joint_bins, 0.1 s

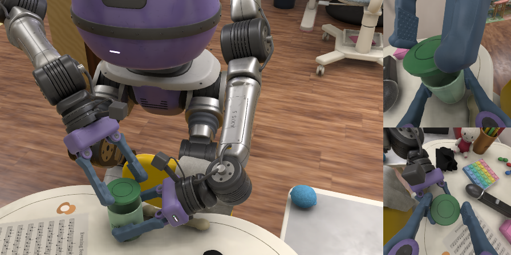R joints 54 -10 -56 45 -127 49 -24, 618 147 114, 31 58 -76, 88 -47 0, 62. L joints 40 10 -16 30 -89 69 -105, 617 141 29, 24 -88 -41, -97 -26 0, 59. Torso joints 78. Camera 1117 382 615, -80 -18 -57, -22 98 0

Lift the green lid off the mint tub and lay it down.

127 132 127 136 127 131 132 133 123 131 128 140 128 125 136 127 128
